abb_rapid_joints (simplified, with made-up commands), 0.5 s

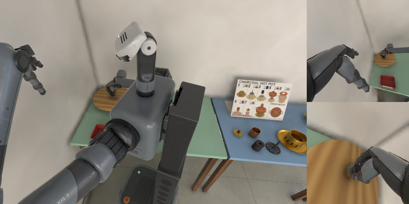R joints -9 45 -5 113 27 -61 27, 506 -402 852, -1 -1 -100, 99 -11 -1, 26, tips 17 25 124, 25 68 125, 6 67 124, -13 41 58. L joints 37 96 26 129 131 -76 32, 360 149 1381, 0 -33 -94, -77 61 -21, 96, tips 17 13 122, 29 -106 123, 6 -107 125, -18 -107 121. Torso joints 694. Base. Camera -117 413 1678, 23 -70 -68, -93 -35 5
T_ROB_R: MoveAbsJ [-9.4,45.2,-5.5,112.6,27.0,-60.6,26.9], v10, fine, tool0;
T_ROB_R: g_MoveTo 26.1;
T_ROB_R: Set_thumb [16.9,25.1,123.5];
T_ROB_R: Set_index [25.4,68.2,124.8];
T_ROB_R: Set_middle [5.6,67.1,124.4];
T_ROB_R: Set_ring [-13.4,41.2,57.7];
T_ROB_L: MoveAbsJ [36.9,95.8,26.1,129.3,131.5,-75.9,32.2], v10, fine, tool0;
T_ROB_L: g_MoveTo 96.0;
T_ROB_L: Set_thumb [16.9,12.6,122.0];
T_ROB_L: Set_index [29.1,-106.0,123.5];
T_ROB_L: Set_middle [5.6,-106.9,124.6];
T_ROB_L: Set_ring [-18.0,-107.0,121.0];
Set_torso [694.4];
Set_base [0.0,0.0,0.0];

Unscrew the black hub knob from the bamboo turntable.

T_ROB_R: MoveAbsJ [2.1,61.0,-7.2,96.8,87.6,-63.0,-48.8], v150, fine, tool0;
T_ROB_R: g_MoveTo 11.4;
T_ROB_R: Set_thumb [18.7,44.6,118.5];
T_ROB_R: Set_index [24.4,57.9,122.5];
T_ROB_R: Set_middle [5.6,59.3,121.9];
T_ROB_R: Set_ring [-13.2,41.2,57.7];
T_ROB_L: MoveAbsJ [37.0,95.8,26.0,129.3,131.5,-75.9,32.2], v10, fine, tool0;
T_ROB_L: Set_thumb [16.8,12.6,122.0];
